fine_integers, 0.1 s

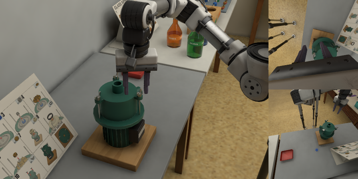R 576 235 346, 1 1 -100, 89 46 1, 46. Base. Camera 296 899 845, 33 -75 -57, -92 -39 -1
57608,23515,34567,16378,26807,166,4568,0,0,0

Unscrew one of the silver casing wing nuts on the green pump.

59562,18503,34567,19728,24429,164,4568,-3,2,0
